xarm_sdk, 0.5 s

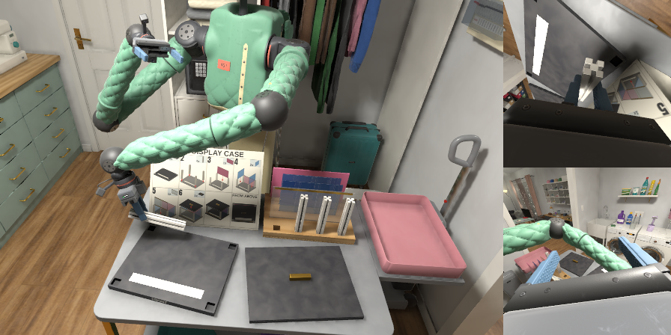R 575 -65 1402, 55 84 -7, 83 -52 20, 110. L 835 -25 957, 5 39 -92, -86 -45 -23, 23. Base. Camera 1466 571 1767, -76 -27 -59, -37 93 5
right.set_servo_cartesian([575.0, -65.2, 1402.4, 109.1, -77.6, 128.1])
right.set_gripper_position(850)
left.set_servo_cartesian([835.4, -24.8, 957.1, -165.7, 18.4, -58.1])
left.set_gripper_position(181)
base.move(0.0, 0.0, 0.0)

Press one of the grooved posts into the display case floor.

right.set_servo_cartesian([575.1, -65.1, 1402.4, 109.2, -77.6, 128.1])
left.set_servo_cartesian([878.6, -43.7, 986.4, -161.0, 0.5, -44.6])
left.set_gripper_position(0)
